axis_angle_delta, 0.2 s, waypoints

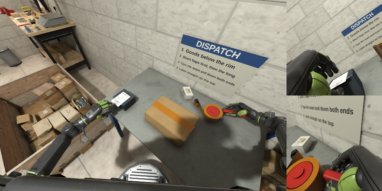R 491 -523 845, 20 67 -71, 98 -12 16, 16, tips 13 31 124, 21 63 125, 4 61 126, -12 58 120, -27 58 108. L 443 226 880, 59 -57 -57, -45 35 -82, 32, tips 15 -23 124, 21 -70 125, 4 -70 126, -13 -71 122, -28 -73 109. Base. Head 3 50. Camera 98 1 1433, 65 4 -76, 5 -100 0

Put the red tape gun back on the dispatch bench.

right position: -0.8 -1.2 -1.9; rotation: 0.52 0.41 -0.75 9.3; gripper: 0.1; thumb: 0.1 3.9 -1.9; index: -0.1 -1.7 -0.6; middle: 0.1 -1.0 -0.4; ring: 0.1 -0.9 -0.4; little: 0.0 0.0 0.0
left position: 0.7 3.1 -2.2; rotation: -0.10 -0.84 0.53 6.6; gripper: 3.2; thumb: 0.0 -0.1 0.1; index: 0.0 0.0 0.0; middle: 0.0 0.0 0.0; little: 0.0 0.0 0.0
base: 0.0 0.0 0.0
